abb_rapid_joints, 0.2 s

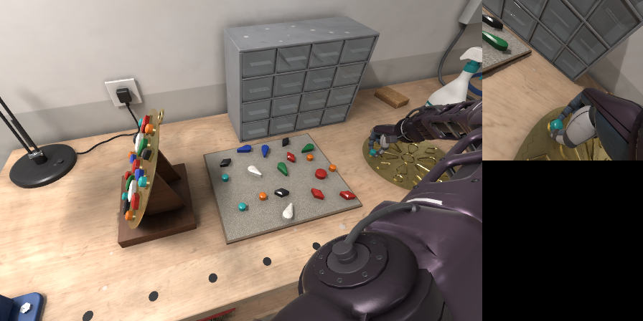R joints 44 103 -99 60 -6 24 120, 217 -715 902, 0 0 -100, 83 -55 0, 9, tips 13 23 105, 13 51 105, 5 38 53, -8 35 47, -18 35 42. Torso joints 685. Base. Head -43 46. Camera 108 -59 1407, 51 -47 -72, -68 -73 0
MoveAbsJ [43.7,103.4,-98.6,60.0,-5.6,23.5,120.1], vmax, fine, tool0;
g_MoveTo 9.1;
Set_thumb [12.6,22.8,104.5];
Set_index [13.0,50.8,105.5];
Set_middle [5.5,38.1,52.7];
Set_ring [-8.5,35.4,46.8];
Set_little [-18.4,34.8,42.4];
Set_torso [684.9];
Set_base [0.0,0.0,0.0];
Set_head [-43.0,46.1];

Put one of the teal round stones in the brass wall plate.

MoveAbsJ [42.8,103.8,-97.3,60.3,-6.4,23.7,121.0], vmax, fine, tool0;
g_MoveTo 15.4;
Set_thumb [12.7,15.8,104.5];
Set_index [13.0,58.9,105.4];
Set_middle [5.5,38.1,53.6];
Set_ring [-7.9,34.9,46.7];
Set_little [-17.9,34.3,42.8];
Set_base [0.1,0.2,0.0];
Set_head [-42.9,46.1];
